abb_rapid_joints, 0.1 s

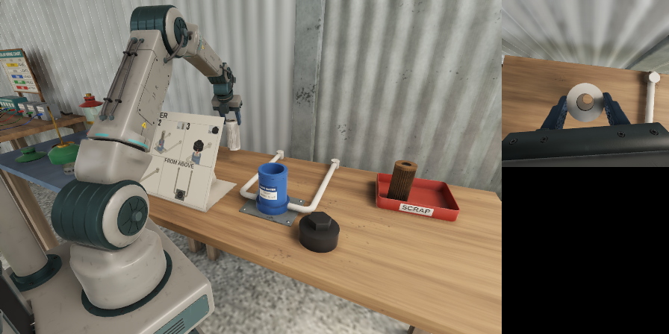R joints -31 38 3 77 -3 39 4, 645 373 178, 37 23 -90, 51 -86 -1, 55. Torso joints 465. Base. Camera 16 -425 457, 60 66 -44, 72 -69 -4
MoveAbsJ [-31.0,37.8,2.5,77.1,-2.9,39.2,4.0], vmax, fine, tool0;
g_MoveTo 54.6;
Set_torso [465.2];
Set_base [0.0,0.0,0.0];

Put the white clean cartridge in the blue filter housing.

MoveAbsJ [-30.0,29.9,0.9,83.7,-2.7,40.7,6.2], vmax, fine, tool0;
g_MoveTo 46.3;
